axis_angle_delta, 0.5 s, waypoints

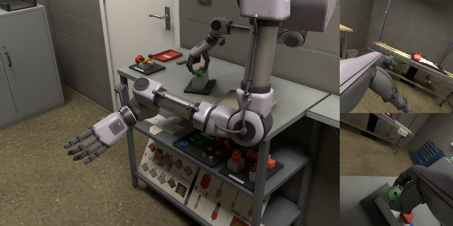R 453 -376 100, -2 0 -100, 86 52 -2, 33, tips 14 23 124, 23 72 125, 5 71 124, -11 40 64, -27 38 57. L 491 391 176, 81 27 -51, 24 -96 -12, 96, tips 15 12 123, 26 -105 124, 5 -106 125, -16 -106 122, -40 -102 103. Base. Camera -154 1020 734, 42 -76 -49, -89 -46 -4

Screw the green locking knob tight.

right position: 0.2 0.0 0.0; rotation: -0.02 -0.01 -1.00 67.3; gripper: 1.8; thumb: 0.3 1.7 -0.4; index: -0.1 -1.1 -0.2; middle: 0.0 -0.8 -0.2; ring: 0.0 0.1 -0.6; little: 0.0 0.0 -0.4
left position: 0.1 0.0 0.0; rotation: 0.77 -0.52 0.36 0.1
base: 0.0 0.0 0.0
